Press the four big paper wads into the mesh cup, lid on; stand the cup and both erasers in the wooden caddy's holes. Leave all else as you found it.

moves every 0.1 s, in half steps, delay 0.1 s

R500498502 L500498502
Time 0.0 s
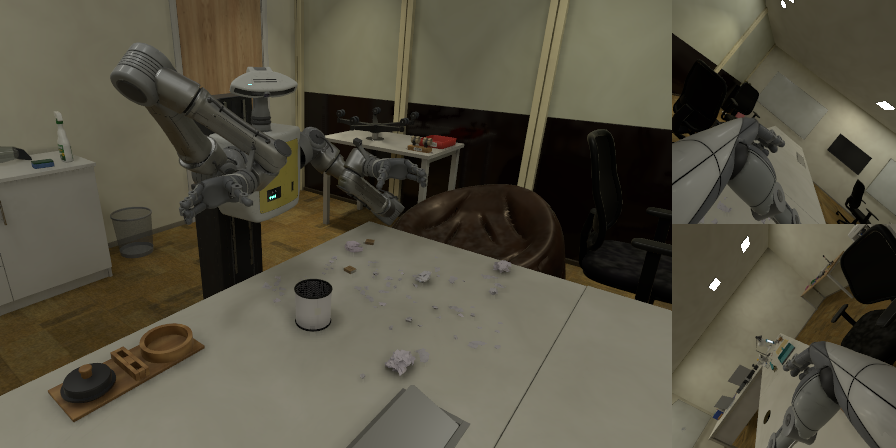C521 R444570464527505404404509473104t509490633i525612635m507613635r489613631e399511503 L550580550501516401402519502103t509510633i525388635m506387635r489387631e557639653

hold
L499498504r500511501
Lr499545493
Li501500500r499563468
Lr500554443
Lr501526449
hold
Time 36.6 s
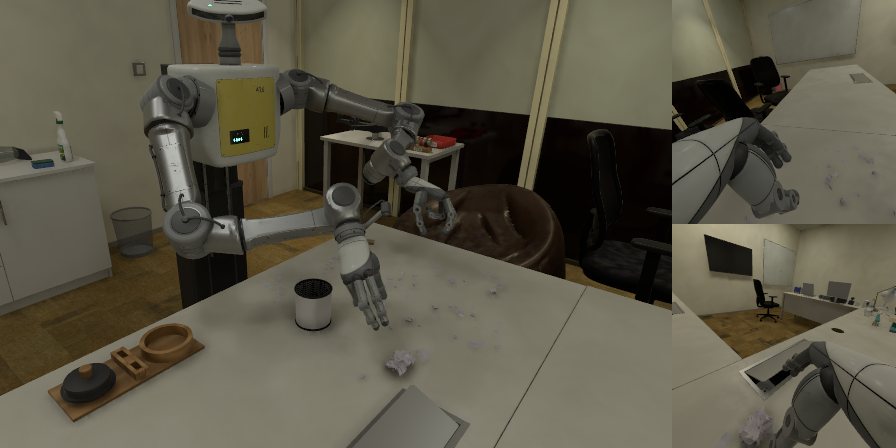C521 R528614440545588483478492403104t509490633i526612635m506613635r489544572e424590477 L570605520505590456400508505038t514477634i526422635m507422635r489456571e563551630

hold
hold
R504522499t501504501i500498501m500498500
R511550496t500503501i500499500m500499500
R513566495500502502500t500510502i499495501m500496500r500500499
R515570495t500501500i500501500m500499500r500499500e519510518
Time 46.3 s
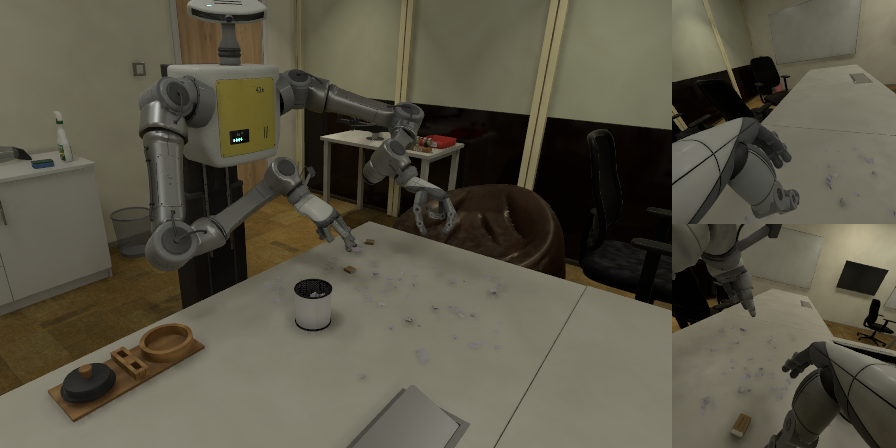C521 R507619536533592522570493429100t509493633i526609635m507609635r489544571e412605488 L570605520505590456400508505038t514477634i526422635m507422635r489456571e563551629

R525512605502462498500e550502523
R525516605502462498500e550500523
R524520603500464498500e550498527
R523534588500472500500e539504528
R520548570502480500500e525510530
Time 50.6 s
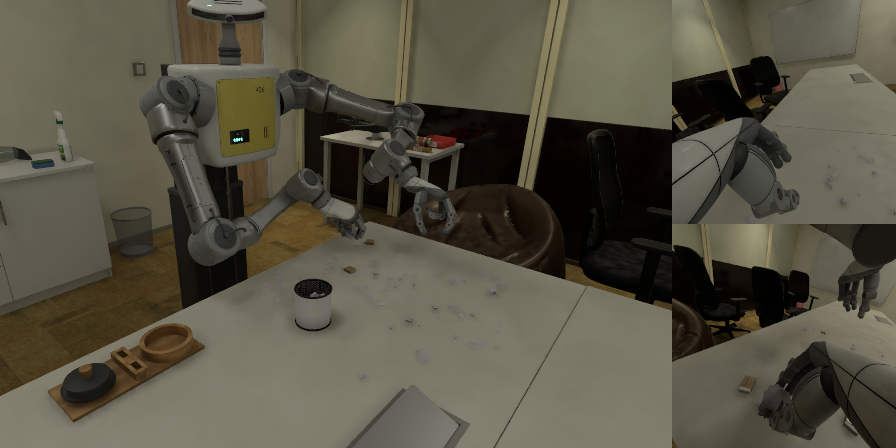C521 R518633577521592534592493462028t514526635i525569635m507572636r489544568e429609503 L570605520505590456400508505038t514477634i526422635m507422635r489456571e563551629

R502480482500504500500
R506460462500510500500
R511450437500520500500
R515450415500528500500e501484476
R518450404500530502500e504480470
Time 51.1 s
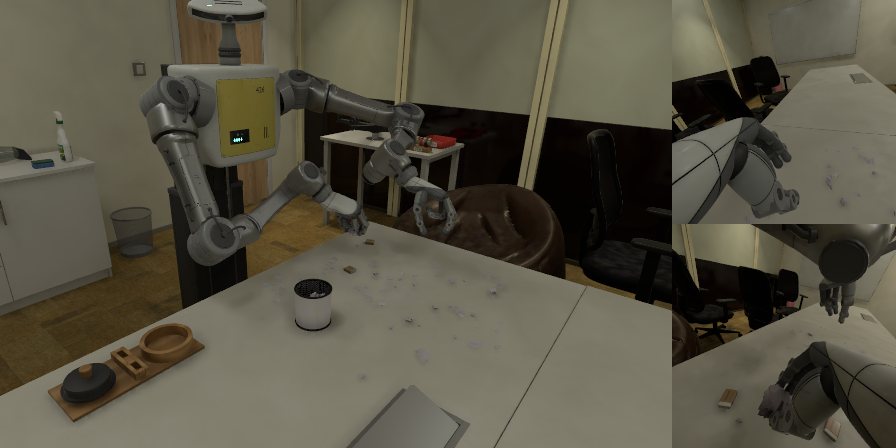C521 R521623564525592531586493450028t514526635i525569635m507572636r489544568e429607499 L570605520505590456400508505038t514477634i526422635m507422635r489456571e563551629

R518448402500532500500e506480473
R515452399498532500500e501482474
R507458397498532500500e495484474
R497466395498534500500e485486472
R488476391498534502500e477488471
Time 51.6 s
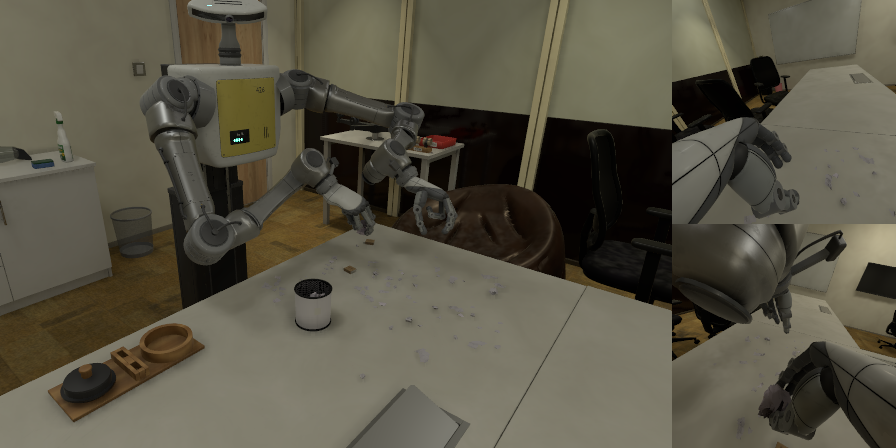C521 R524612536533592523568494427028t515526635i525569635m507572636r489544568e427602491 L570605520505590456400508505038t514477634i526422635m507422635r489456571e563551629

R480486390498534502500e467492471
R471494392500534500500e457494471
R461498394500532500500e451496472
R454500397498532502500e448498475
R447502399498532502500e445498479
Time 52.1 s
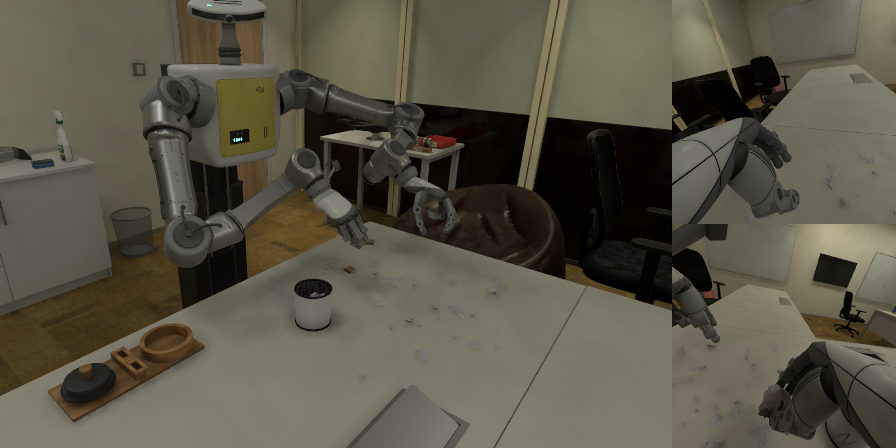C521 R516610507537592512543494410028t515526635i525569635m507572636r489544568e415601484 L570605520505590456400508505038t514477634i526422635m507422635r489456571e563551629

R442502404498532500500e441498480
R433504409498534500500e438498483
R430504414498532502500e438498485
R431508420498530502500e439496489
R437516428500528502500e442498494
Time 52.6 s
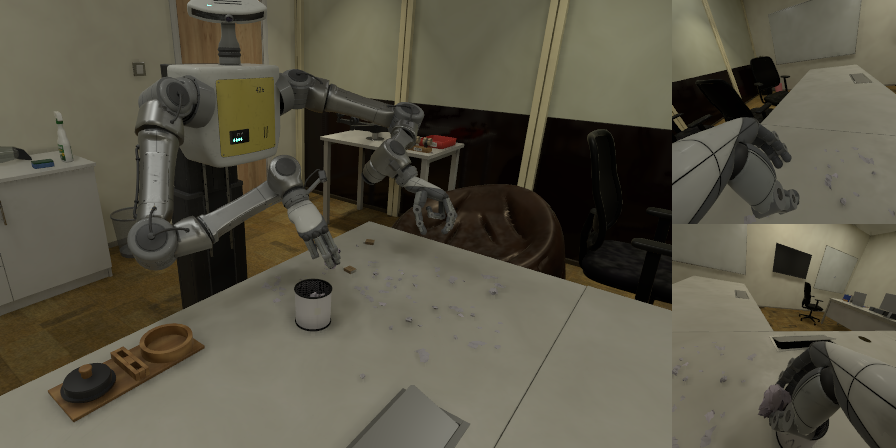C521 R498612483539592500516494401028t515526635i525569635m507572636r489544568e398600480 L570605520505590456400508505038t514477634i526422635m507422635r489456571e563551629

R457528452500518500500e457502501
R480536480498508500500e472508507
R493526496e491506506
hold
hold
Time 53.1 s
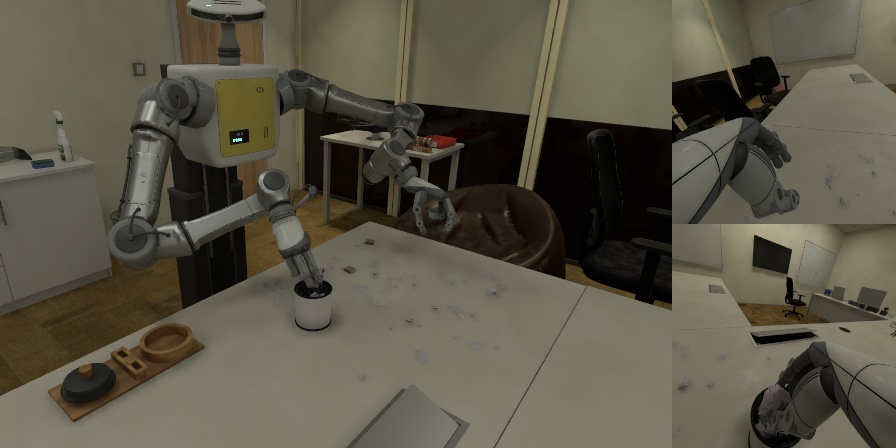C521 R492618476539592497508493400028t515526635i525569635m507572636r489544568e390601481 L570605520505590456400508505038t514477634i526422635m507422635r489456571e563551629

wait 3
R500500502
hold
R500498502
hold
hold
R498516502500502500500
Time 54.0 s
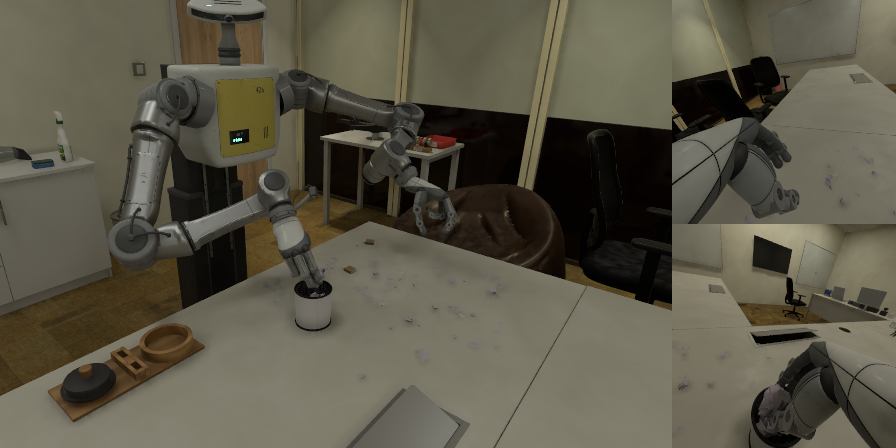C521 R493618476539592497508493401028t515526635i525569635m507572636r489544568e390601481 L570605520505590456400508505038t514477634i526422635m507422635r489456571e563551629

R495530503t500502499i500501500m500500499r500500501
R497532504t500499499i500506500m500504499r500500502
R500524502t500497499i500509500m500506499r500500503
R498514500t499497500i500508500m500506500
R498506502
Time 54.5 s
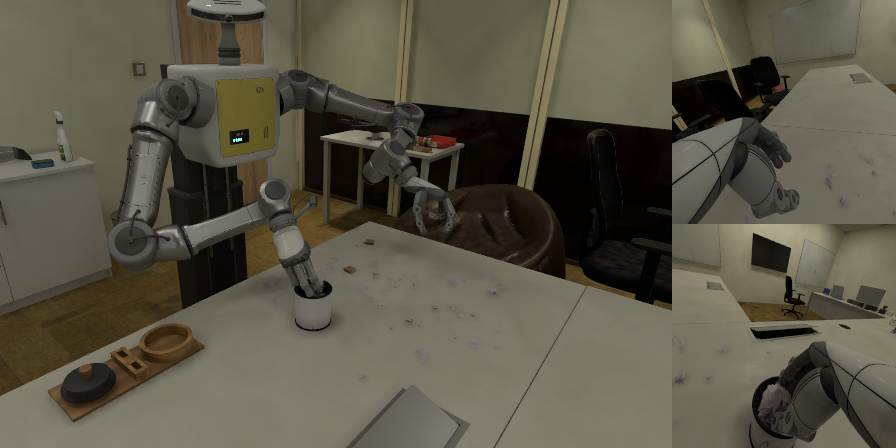C521 R492624476539592496507493400033t515526634i525575635m507575634r489544571e388603483 L570605520505590456400508505038t514477634i526422635m507422635r489456571e563551629

Rt499496501m500506502
R498502500
R498480500t499495501m500507502e510490490
R500456500m500507502e519486486
R500446502t500498500m500502500e523486486
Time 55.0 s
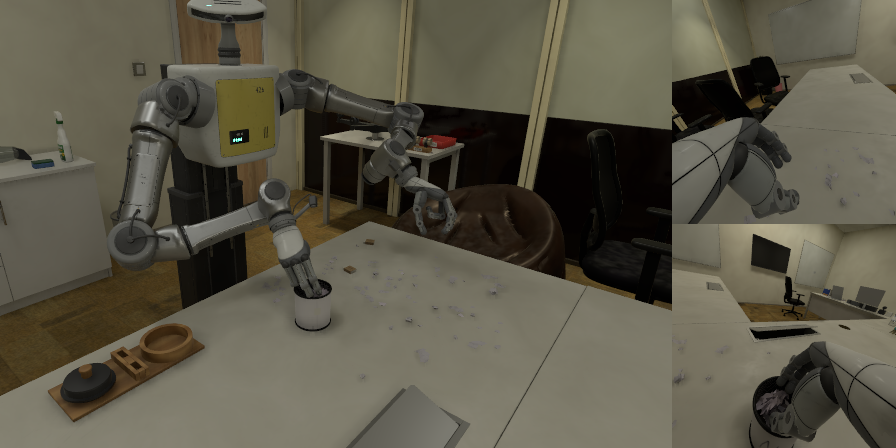C521 R492621476539592496507493400041t514522635i525578635m507580636r489544571e390602482 L570605520505590456400508505038t514477634i526422635m507422635r489456571e563551629

R499450504t500501499m500498499e521488488
R498470502
Rm500498500
hold
hold
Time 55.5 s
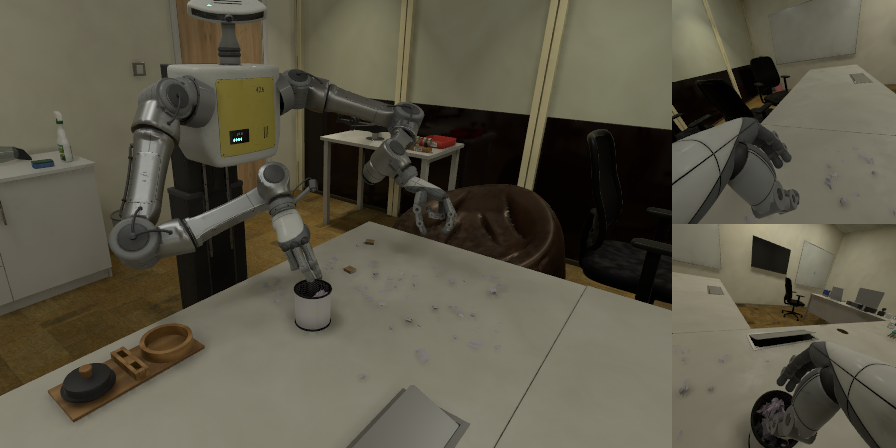C521 R492614476539592496507493400040t514523634i525578635m507579635r489544571e392601480 L570605520505590456400508505038t514477634i526422635m507422635r489456571e563551629

Rt500499501i500502501m500499500
Rt499493502i499510502m499490494
Rt497481502i495522502m499473475
Rt496473499i495528499m499472459
Rt496475497i494522497m499481456
Ri495514496m500493470
Rm501498490
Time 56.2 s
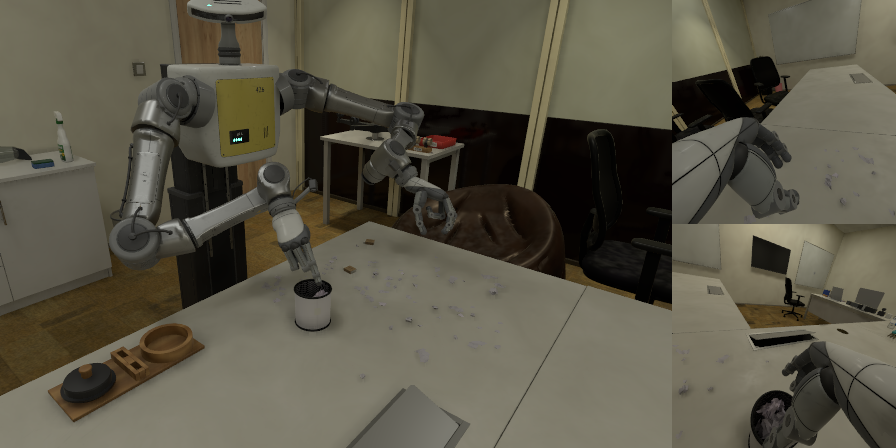C521 R492614476539592496507493400069t509494634i520609636m506548589r489544571e392600480 L570605520505590456400508505038t514477634i526422635m507422635r489456571e563551629

Ri498502499m501500495
Ri498503499
R487498495500504500500t501506501i498499500
R464498485500510500500t502510501i499494500m500500499
R439500471500514500500t502512501i500490501
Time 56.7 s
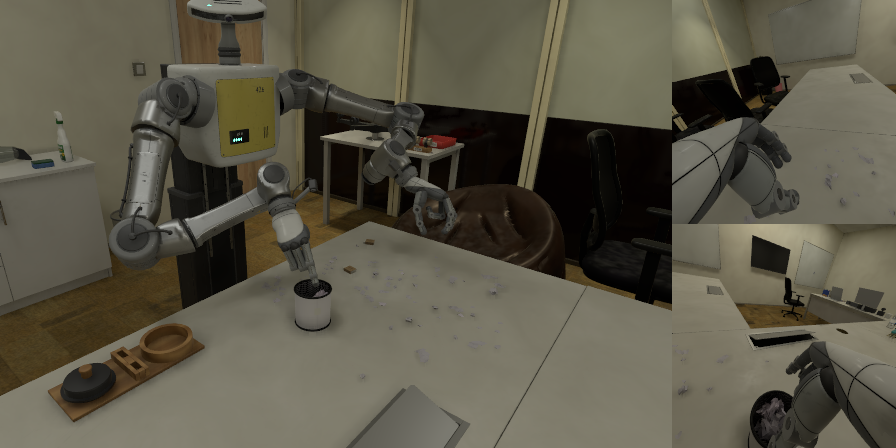C521 R490614475538592496505493400069t509493634i517609635m507547581r489544571e389601481 L570605520505590456400508505038t514477634i526422635m507422635r489456571e563551629

R416502460502518498500t502511500i500490500e427492499
R403502454502522498500t502510500i500490500e414486499
R402502451500524500500t502511500i500490500e414482503
R402502451500524500500t502510500i500490500e414480509
R401502453500522500500t501504500i500497500e414478511
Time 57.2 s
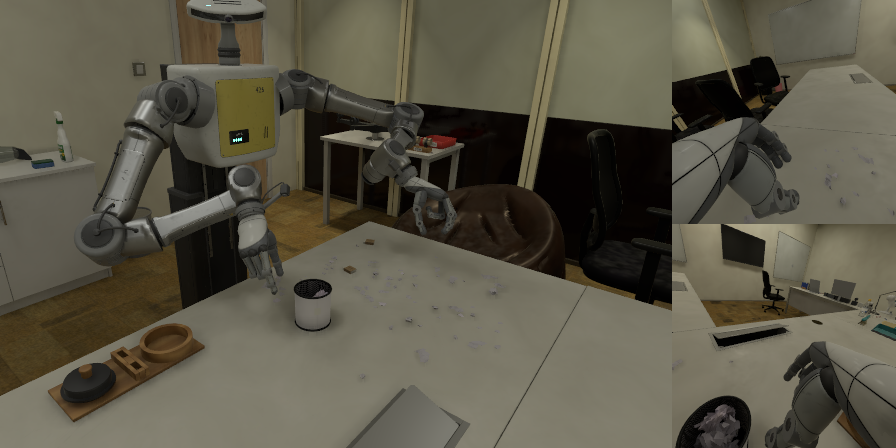C521 R467614464538592490486495401043t512511634i517592636m507547580r489544571e366597482 L570605520505590456400508505038t514477634i526422635m507422635r489456571e563551629

R401502453500524500500t501503500i500497500e416476513
R402502451502524500500t500502500i500497500e419472516
R402502451502524500500t501516498i501482498m500500497r500500498e420468520
R402502451500524500500t500499500i500499500m500500499r500499500e424468523
R401500453500524500500t500503500i500496500r500499500e427466526
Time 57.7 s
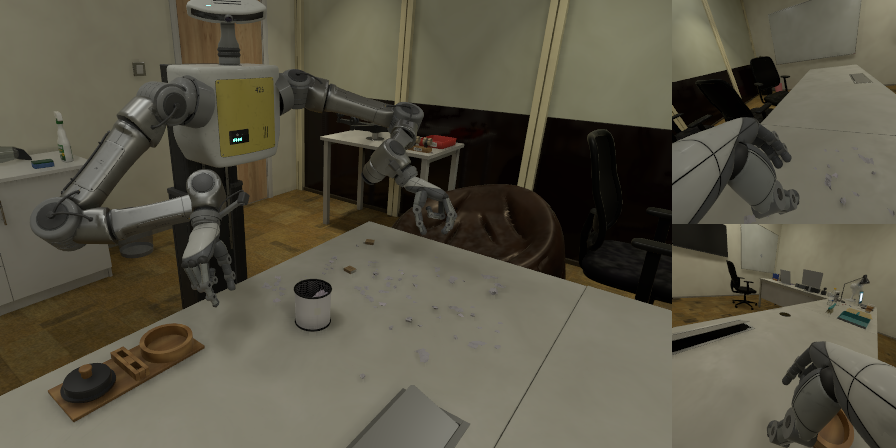C521 R440615450536592484465497406025t514522633i517579635m507547579r489544571e343589488 L570605520505590456400508505038t514477634i526422635m507422635r489456571e563551629

R403500454500524500500t499493501i499508501m500500502r500500501e434466525
R402502451500524500500i499503500m500500501e437468530
R402502451500524500500e443470531
R403502454500522500500e448470532
R403502454500522500500e455474532
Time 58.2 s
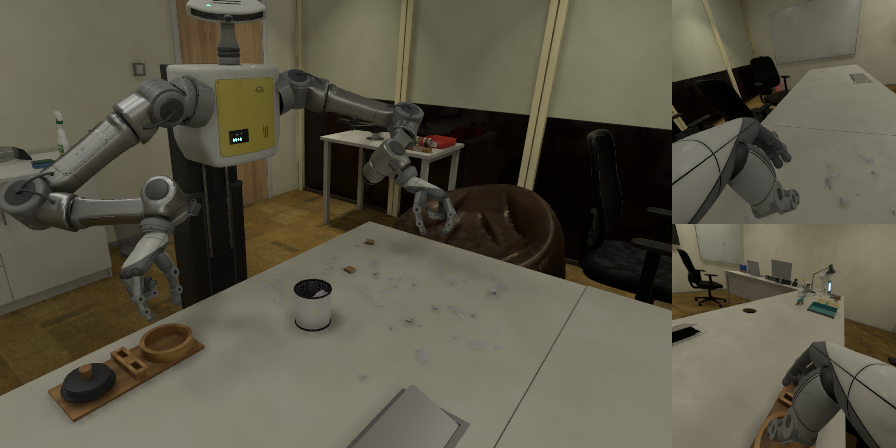C521 R414616437533592478446499416034t513516634i516585636m507547580r489543571e325579497 L570605520505590456400508505038t514477634i526422635m507422635r489456571e563551629

R403502454500524500500e461478529
R402502451500524500500e468482528
R416512452500522500500e479492522
R436532456500518500500e498506512
R463546464500512502500e510518502
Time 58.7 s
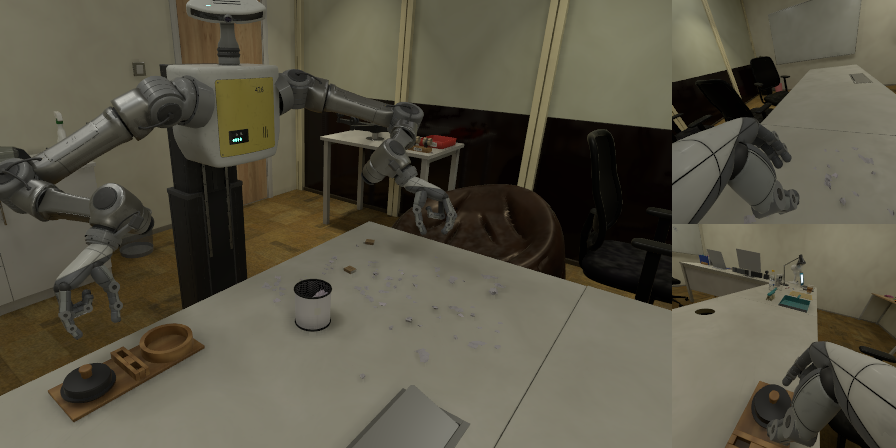C521 R389619424529592473431501428034t513516634i516585636m507547580r489543571e317575504 L570605520505590456400508505038t514477634i526422635m507422635r489456571e563551629

R491546476500506502500e519524496
R504534489e518520493
hold
R502500502
hold
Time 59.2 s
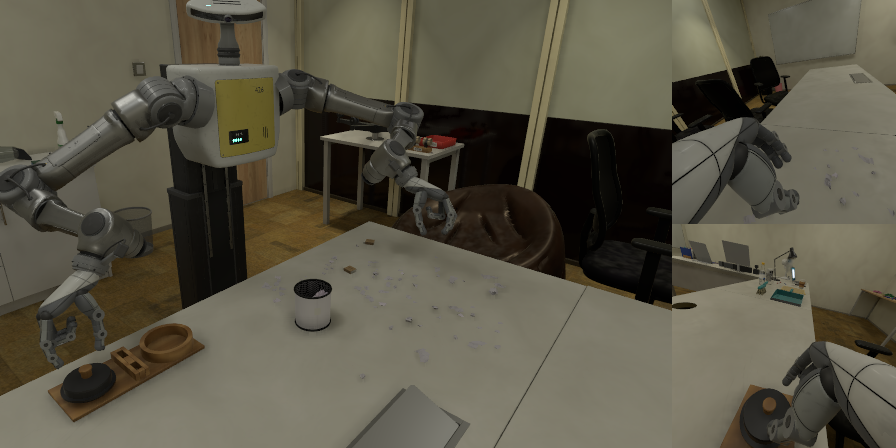C521 R386628419527592472428500431034t513516634i516585636m507547580r489543571e320579504 L570605520505590456400508505038t514477634i526422635m507422635r489456571e563551629

hold
hold
hold
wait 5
R504510499498500500500t501505500i501496500
R509522496t501506500i500494500
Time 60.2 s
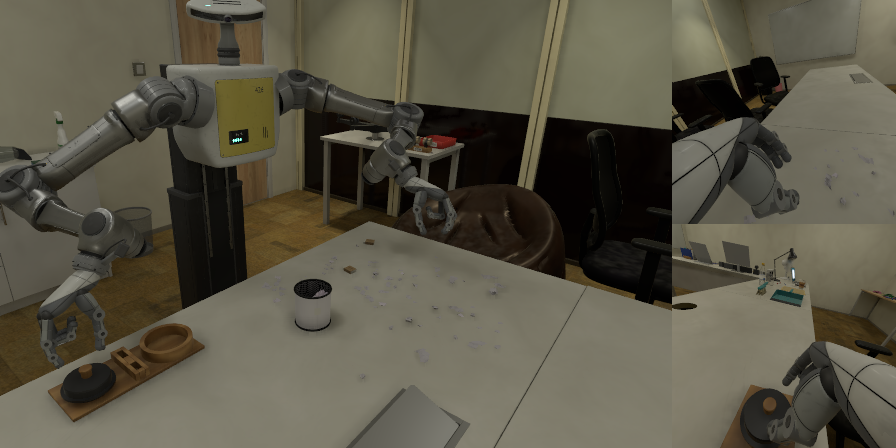C521 R387628419527592472428500431033t513517634i516585636m507547580r489543571e320579504 L570605520505590456400508505038t514477634i526422635m507422635r489456571e563551629

R509526494
R507522493t501504500i500494500
R507520495t501504500i500494500
R505516497i500494500
R502508500t501504500i500494500
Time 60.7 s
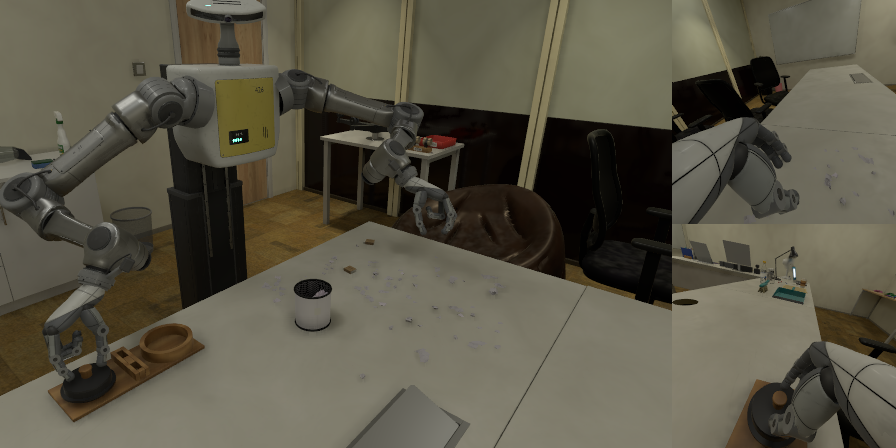C521 R389635416527592471428500431021t514524634i516575636m507547580r489543571e324584503 L570605520505590456400508505038t514477634i526422635m507422635r489456571e563551629

Rt501504500i500493500
Rt501504500i500493500
Rt501505500i501492499
Rt501505500i501491499
Rt501505500i501492499
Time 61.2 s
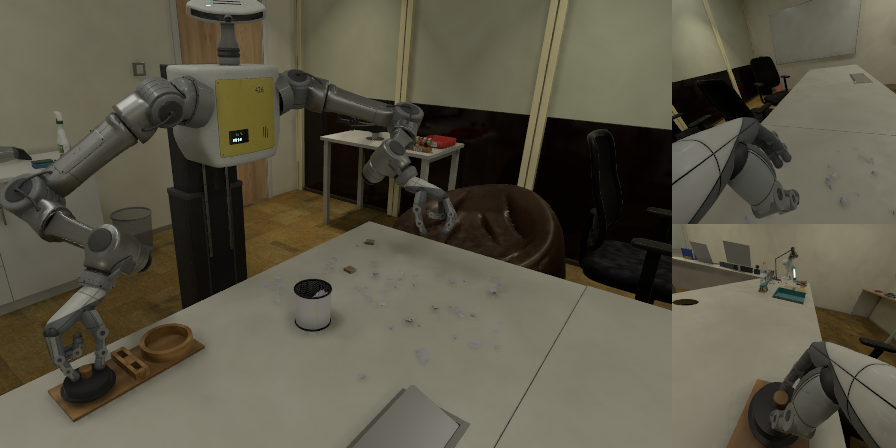C521 R389635416527592471428500431013t515528635i517567636m507547580r489543571e324584503 L570605520505590456400508505038t514477634i526422635m507422635r489456571e563551629

Rt501506500i500499500
Rt501506500
Rt501507499
Rt501508499
hold
Rt501506500
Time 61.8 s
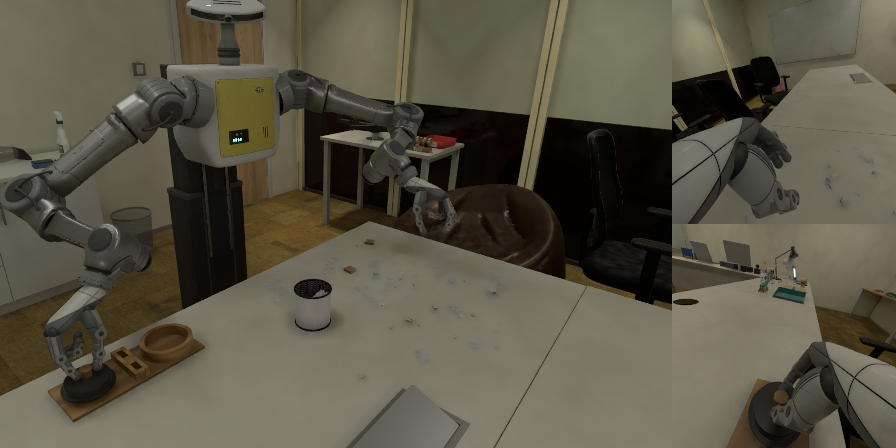C521 R389635416527592471428500431007t516534635i517568636m507547580r489543571e324584503 L570605520505590456400508505038t514477634i526422635m507422635r489456571e563551629

Rt500504499i500494498
Rt500508498i501489497m500500498r500500498
Rt501512496i502485496m500500496r500500497
Rt501512496r500500497
R500498502t501512496i502487496m500500497r500500497e499494496
R500478502t501511496m500500497r500500497e496484491
R502450502500496500500t501510497i502490497m500500497r500500497e488472487
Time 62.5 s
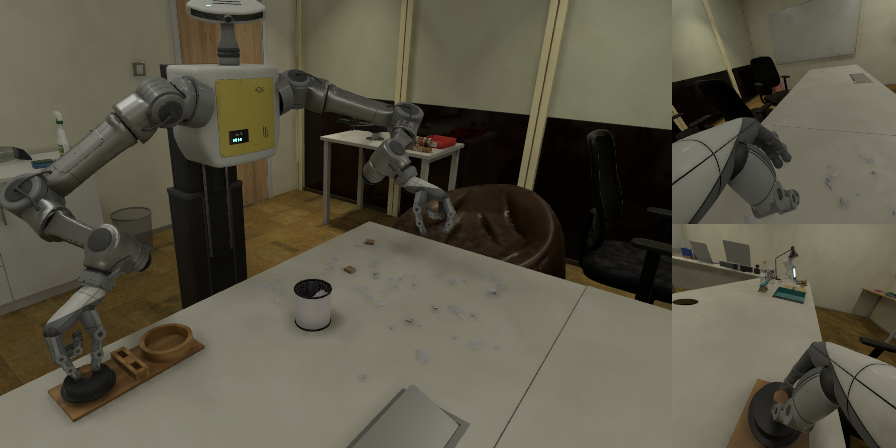C521 R389634416527592471428500431005t516535634i517565636m507548576r489544567e323582502 L570605520505590456400508505038t514477634i526422635m507422635r489456571e563551629

R510424510500484502500t500506498i501494498m500500497r500501497e481458484
R527416520499474504500t500505499i501495499m500500497r500501497e480450480
R556438536501470504500t500506498m500500497e495464474
R580468549501470504500t501508498i501493498r500501499e514486470
R591482553501470504500t501509497i501492497m500500498r500501499e527500467
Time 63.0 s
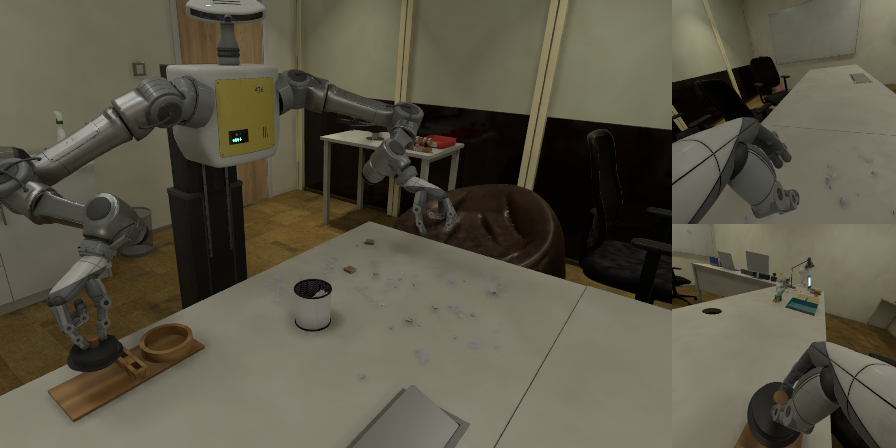C521 R398618422530593477442498419006t516535634i517566636m507548571r489545563e321573497 L570605520505590456400508505038t514477634i526422635m507422635r489456571e563551629

R595484556501468504500t501510498i501490497m500501498r500501498e532506464
R595484556502468502500t501512497i501490497m500501498r500501498e536508463
R593484556502470502500t501513497i502489497e543510460
R592484558502470502500t501512496i502488496m500500499r500501499e551512459
R594484558502468502500t501512496m500500499e557516459
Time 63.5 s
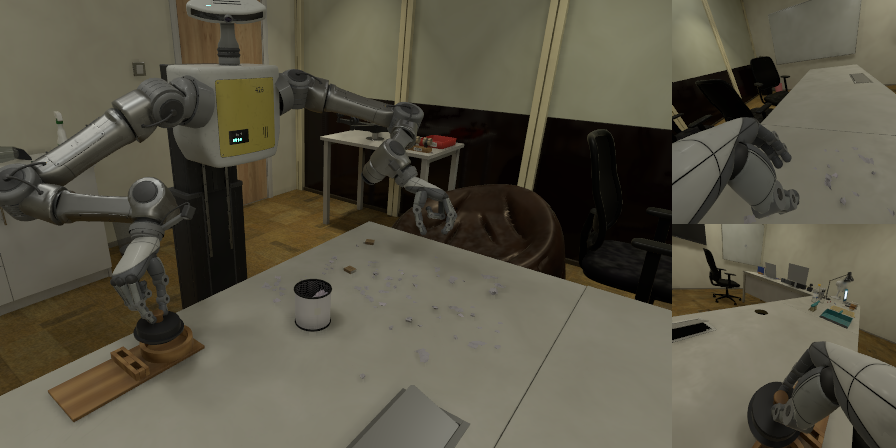C521 R423615436531594486467497406006t516536634i517566636m507549569r489546561e331575487 L570605520505590456400508505038t514477634i526422635m507422635r489456571e563551629

R595484556501468504500t501511497e564518458
R595484556501468504500t501512497e570520459
R595482556502468502500t501512497e575522462
R594482558504470503500t501512497e581524466
R594484558504470503500t501512496e586522467
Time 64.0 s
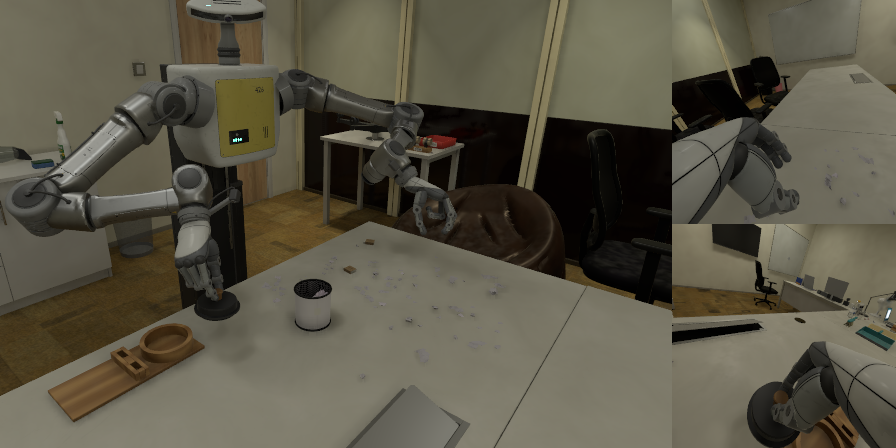C521 R448611450530595495495497400006t516535634i517565636m507549568r489547561e350581477 L570605520505590456400508505038t514477634i526422635m507422635r489456571e563551629

R597484557502468502500t501512496e590520469
R595484556502468502500t501512496e593520474
R595482556502470502500t501512497e597516477
R593484556502470502500t501512497e598512481
R593486556502470502500t501512497e597508485
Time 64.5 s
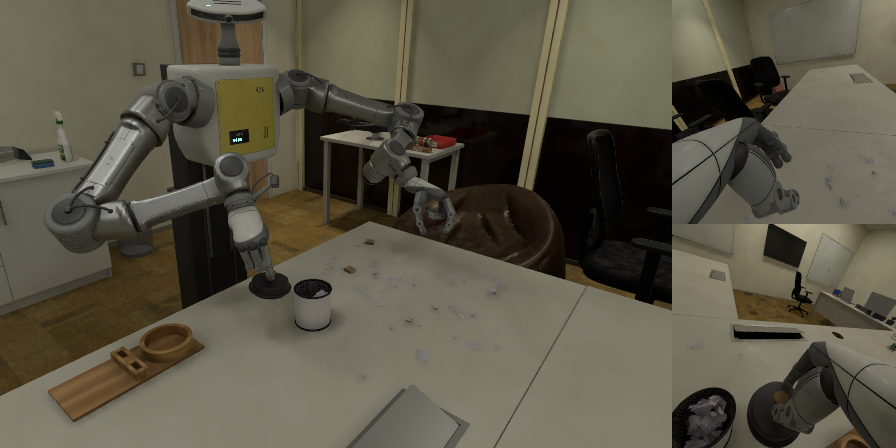C521 R474607465526596504523498403006t516535634i517565636m507549568r489547561e374586469 L570605520505590456400508505038t514477634i526422635m507422635r489456571e563551629

R583492552502472502500t501512497e586506491
R571502543502476502500t501512497e570506498
R543518527502486500500t501512496e538510506
R516528511500494500500t501512496
R502520502t501512496
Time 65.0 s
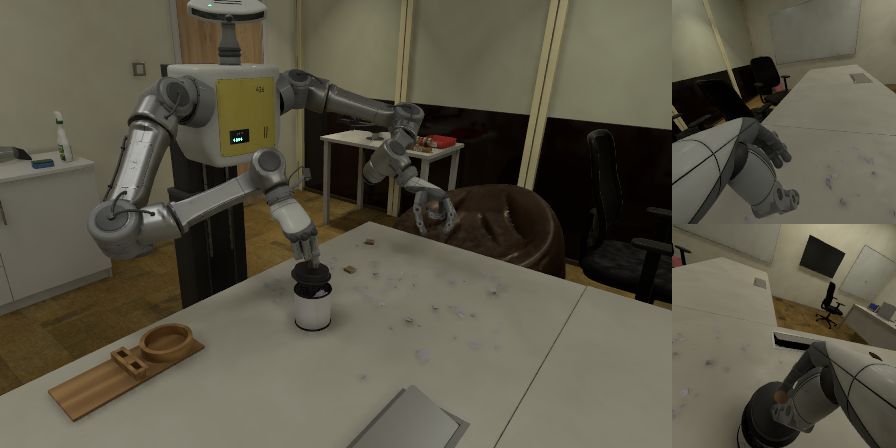C521 R492608475522597510541500409006t516535634i517565636m507549568r489547561e389587468 L570605520505590456400508505038t514477634i526422635m507422635r489456571e563551629

R498506502t501508498i501492498
Rt500505499i500495499m500500501r500499501
R498498502500500498500t500505499m500499502r500499502
Rt500506498m500499503
Rt500506498r500499502
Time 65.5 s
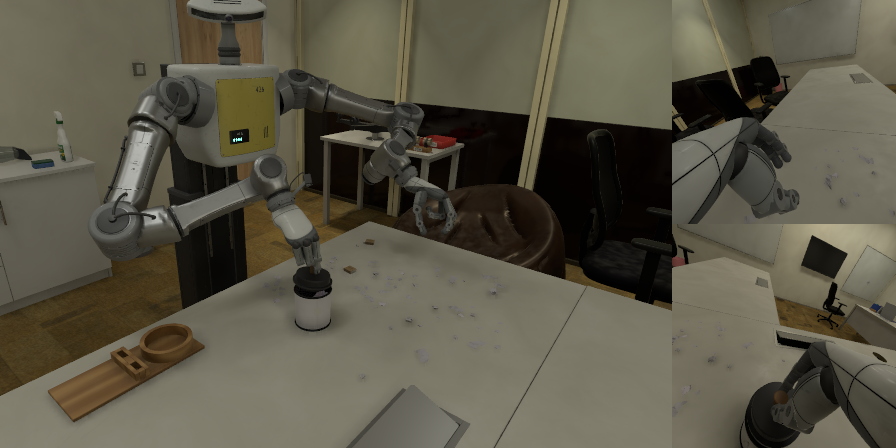C521 R492611476522597510542500409006t516535634i517566636m507548569r489546562e388588469 L570605520505590456400508505038t514477634i526422635m507422635r489456571e563551629

hold
hold
R500504502497500504500
R501510504494500507500
R503508507
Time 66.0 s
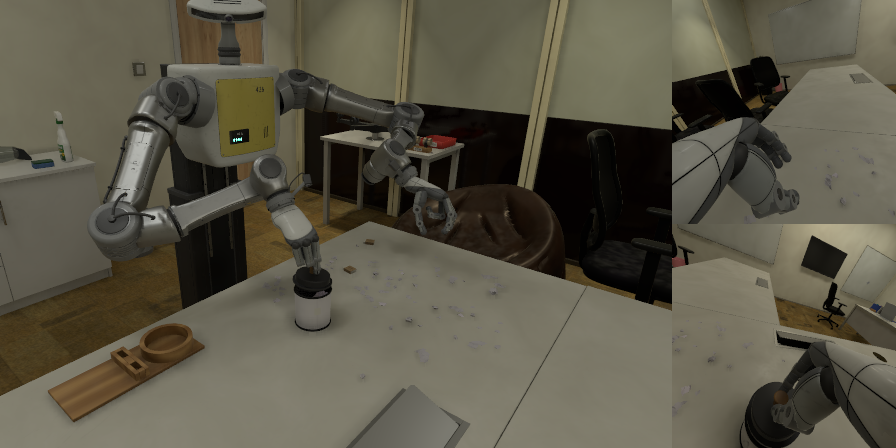C521 R492611476522597510542500409006t516535634i517566636m507548571r489545563e388588469 L570605520505590456400508505038t514477634i526422635m507422635r489456571e563551629

R505504507497500504500
R507502506500500500500
R505502503501500496500
R498502502504500491500
R492504498507500487500
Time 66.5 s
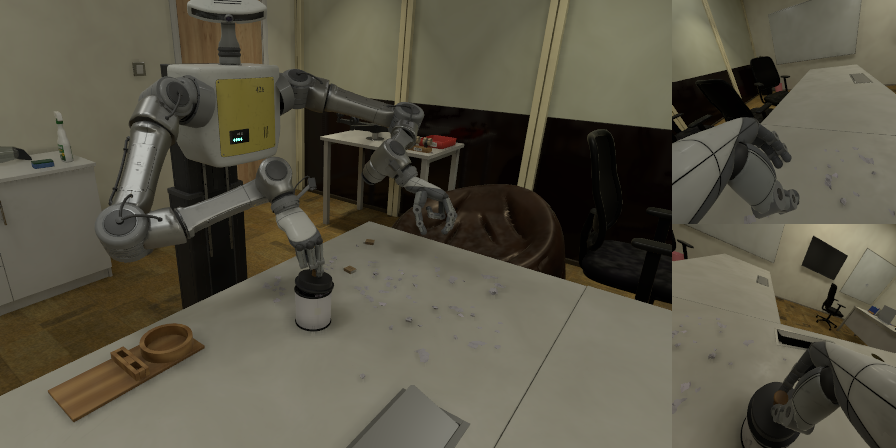C521 R494613477521597508542499409006t516535634i517566636m507548571r489545563e389590471 L570605520505590456400508505038t514477634i526422635m507422635r489456571e563551629

R488506498507500487500
R490506498505500487500
R492506498504500489500t500506499i501494498m500500501r500500501
R494506499504500493500
R496504499
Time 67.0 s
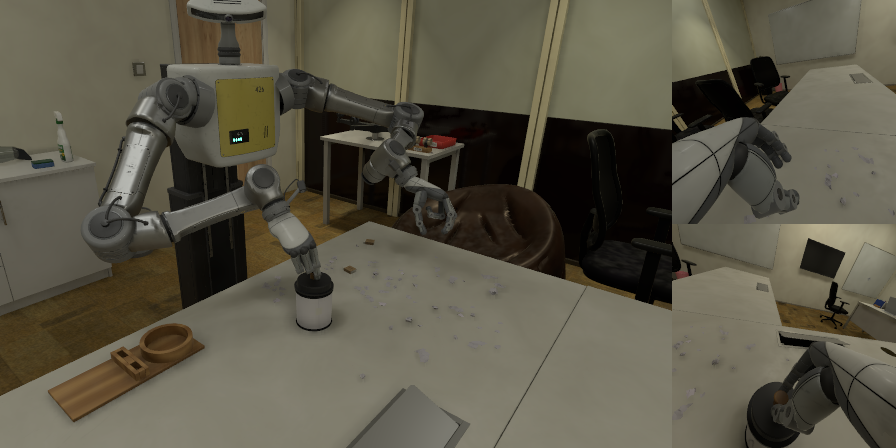C521 R492615476531594513542499409006t516534634i517565636m507548571r489545564e381592473 L570605520505590456400508505038t514477634i526422635m507422635r489456571e563551629

R496502501500500498500t500506498
R498498502t500506499
Rt500506498
Rt500506499
Rt500506498
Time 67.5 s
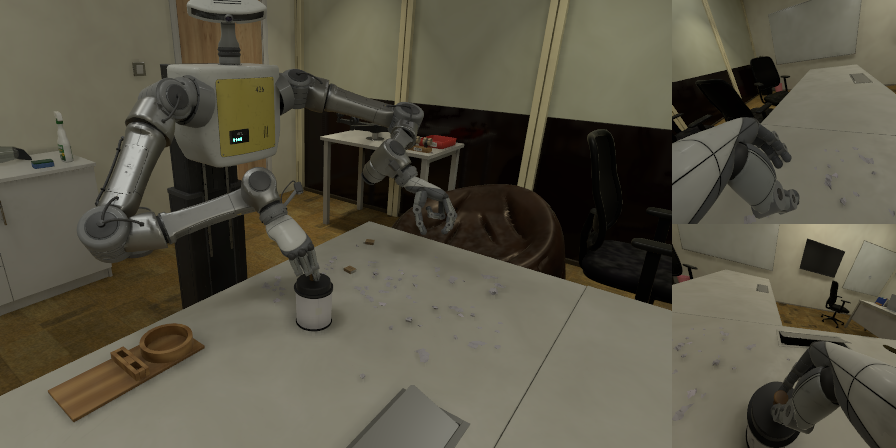C521 R492616476532594514542499409006t516535634i517566636m507548572r489545564e380592473 L570605520505590456400508505038t514477634i526422635m507422635r489456571e563551629

Rt500506499
Rt500506498
R500500502t500506499
Rt500506498
Rt500505499
Rt499506498i501493498
Rt499505499
Rt499506498
Rt500503499i501497499
Rt500501500i500501500
Rt500499500
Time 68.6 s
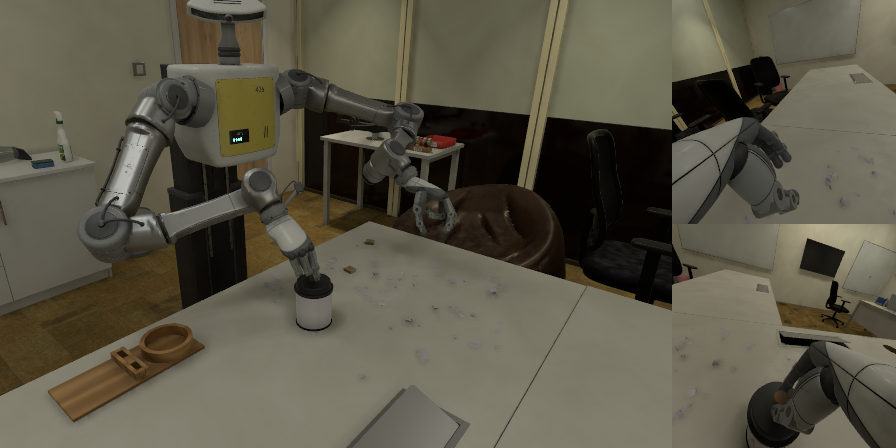C521 R492616476532594514542499409006t516535634i517566636m507548572r489545564e380592473 L570605520505590456400508505038t514477634i526422635m507422635r489456571e563551629

hold
Rt500498500i500501500
Rt500498500
Rt499494500i499506500
Rt498489500i499508500m500500502r500499503
Rt498485500i500510500m500501504r500499505
Rt498487500i500506500m499501504r500499505
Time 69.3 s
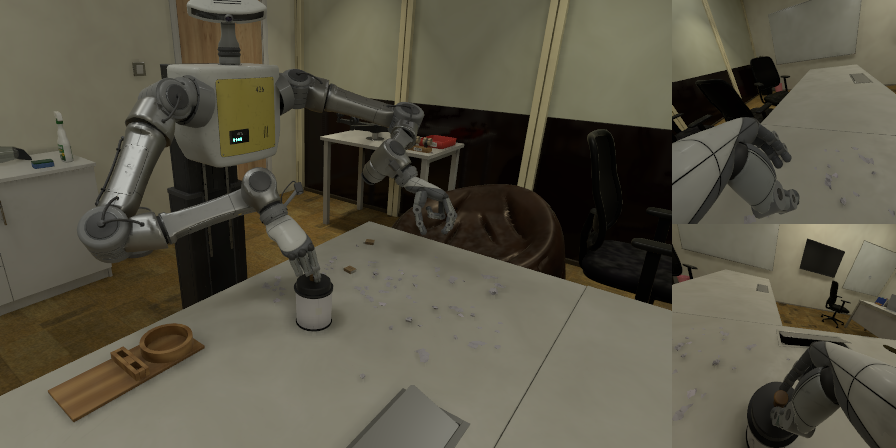C521 R492616476532594514542499409015t515529634i516572636m507548572r489545565e380592473 L570605520505590456400508505038t514477634i526422635m507422635r489456571e563551629

Rt499494500m499500502r500499504
Rt500502500m500500502
Rt501505500m500500502
Rm500500502
R498498500m500500502
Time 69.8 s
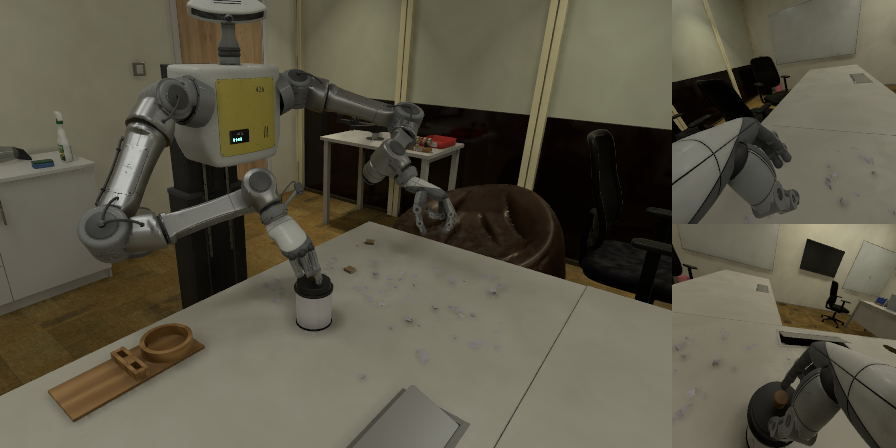C521 R492616476532594514542499409026t514522634i516579636m507548577r489543571e380592473 L570605520505590456400508505038t514477634i526422635m507422635r489456571e563551629

hold
Rm500499502
hold
R500488502
R500472502
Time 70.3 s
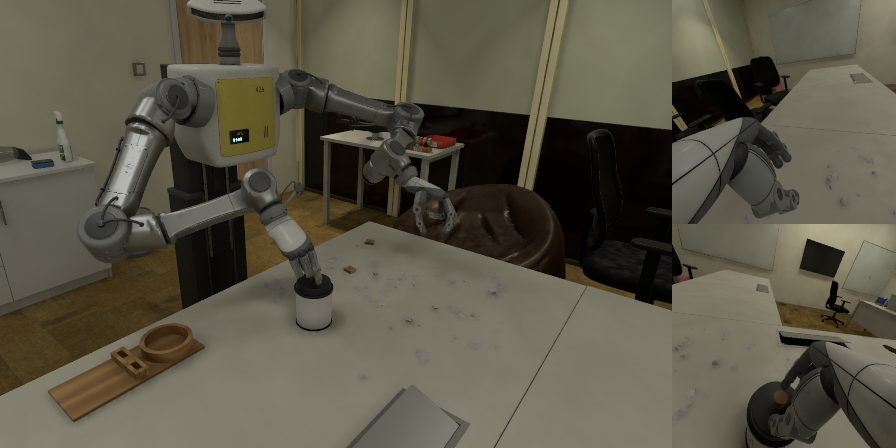C521 R492615476532594514542499409024t514523634i516579636m507547580r489543571e380592473 L570605520505590456400508505038t514477634i526422635m507422635r489456571e563551629

R500462502e514482482
R498464502
R498474502
R500486502
hold
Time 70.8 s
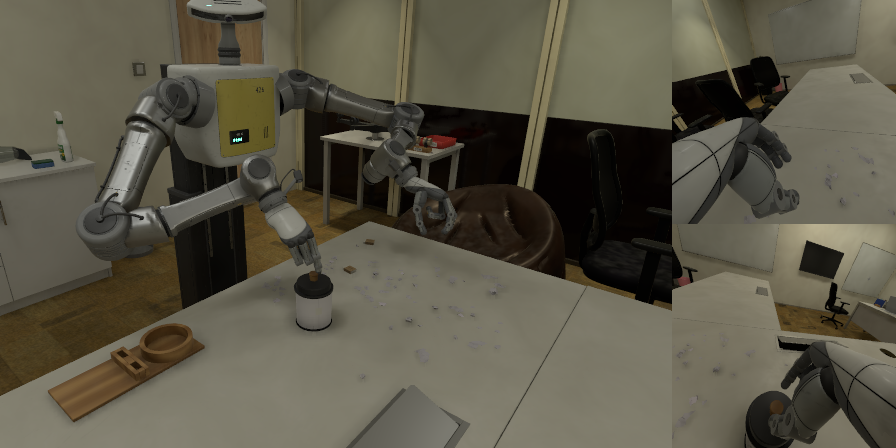C521 R491608475532594514542499409024t514523634i516579636m507547580r489543571e382589470 L570605520505590456400508505038t514477634i526422635m507422635r489456571e563551629

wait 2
Rt500499500i500502500m500500501
Rt499492501i501510501m499501512
Rt497481502i502521501m498514536
Rt496473500i506525500m499544550
Rt496475498i504521498m499559541
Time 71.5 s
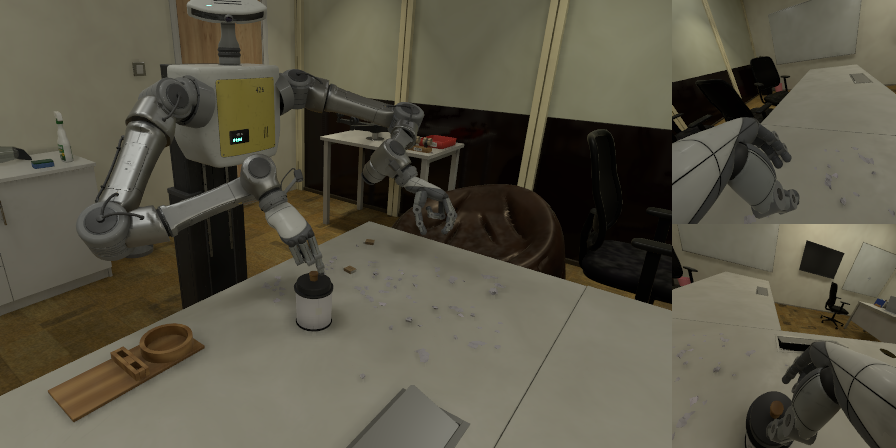C521 R492608476532594514542499409058t511505636i519599637m505560616r489543571e382589470 L570605520505590456400508505038t514477634i526422635m507422635r489456571e563551629

Ri507514498m502546519
Rm502526503
Rm501512500
hold
R492500498503500496500m500503500
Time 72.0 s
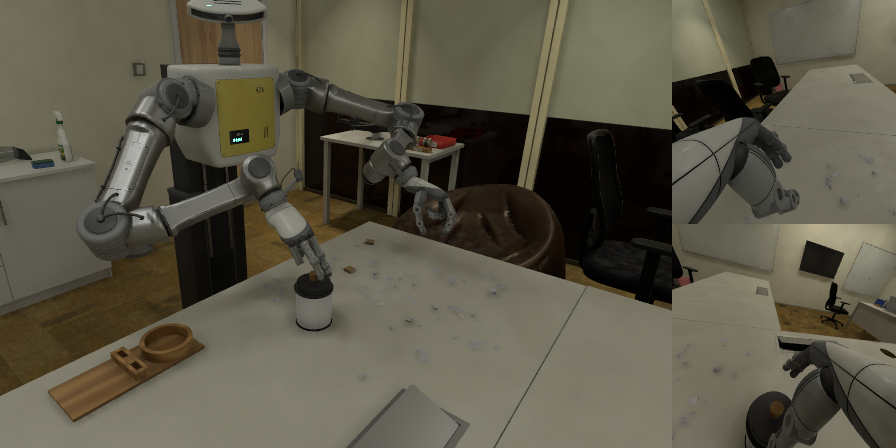C521 R492608476532594514542499409104t509490633i526613635m507612636r489543571e382589470 L570605520505590456400508505038t514477634i526422635m507422635r489456571e563551629

R483502494506500489500
R474506488511500478500
R466512485514500470500
R464518485515500466500
R466520485515500464500
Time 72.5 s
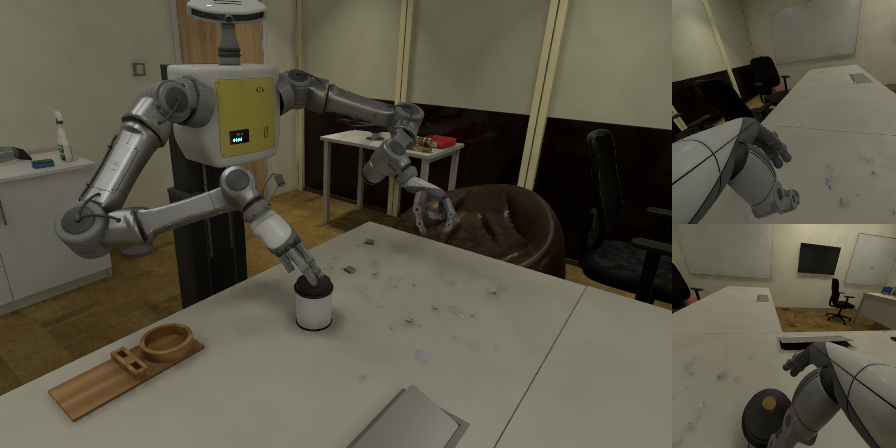C521 R486610473550583523542500409104t509490633i526613635m507613635r489543571e363591477 L570605520505590456400508505038t514477634i526422635m507422635r489456571e563551629

R472524488517500465500
R475526491517502465500
R479528492517502465500
R483528494515500466500
R487524495514500472500
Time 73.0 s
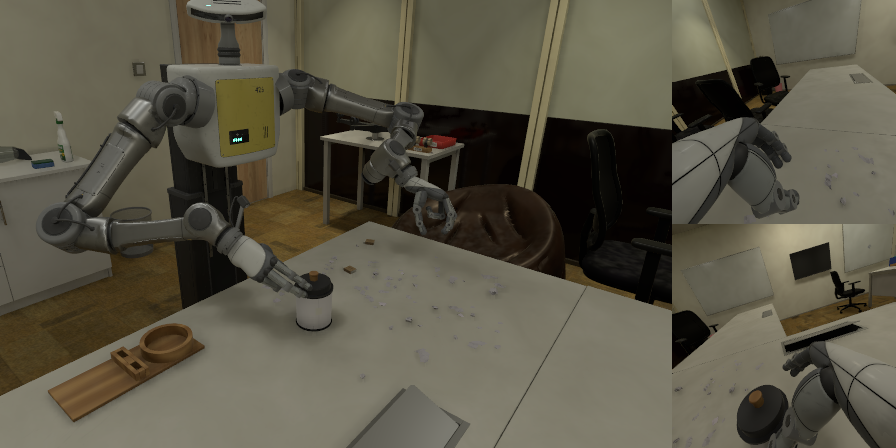C521 R481616470572561533542500409104t509490633i526613635m507613635r489543571e349596491 L570605520505590456400508505038t514477634i526422635m507422635r489456571e563551629

R490518498511502478500
R494512499507502487500
R498504502501500494500
hold
hold
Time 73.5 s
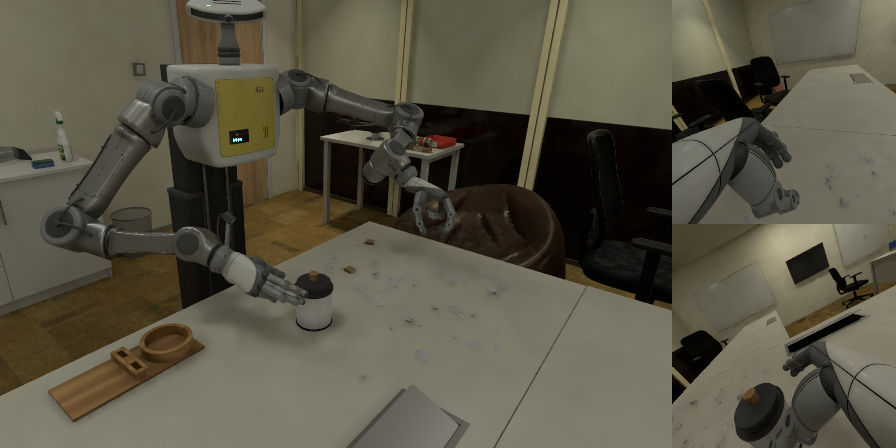C521 R479619470579549537542500409104t509490633i526613635m507613635r489543571e344601500 L570605520505590456400508505038t514477634i526422635m507422635r489456571e563551629

hold
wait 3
R513514509e516512501
R527532516e531526510
R535544519
R537546520
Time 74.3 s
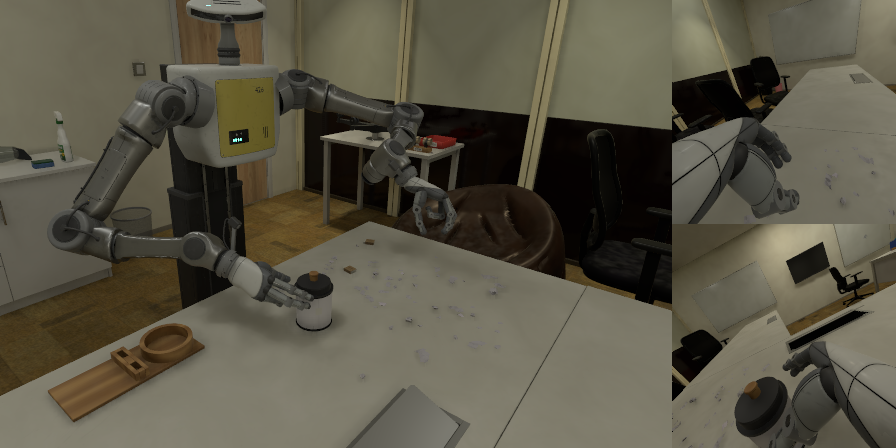C521 R484625472579549537542500409104t509490633i526613635m507613635r489543571e349605503 L570605520505590456400508505038t514477634i526422635m507422635r489456571e563551629

R533542519
R527534516
R522528513
R518524510
R511512508
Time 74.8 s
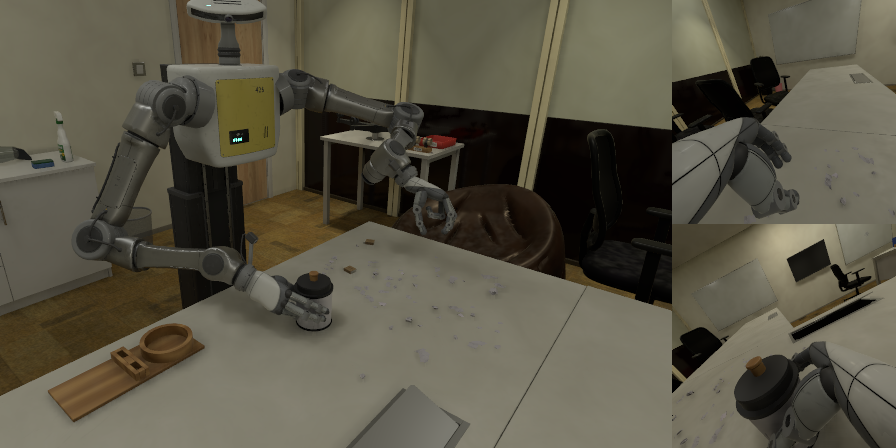C521 R491634475579549537542500409104t509490633i526613635m507613635r489543571e357611508 L570605520505590456400508505038t514477634i526422635m507422635r489456571e563551629

hold
R498498502
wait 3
Rt501505501i500495501m500496500
Rt501507501i500494501m500495500
Ri500494500
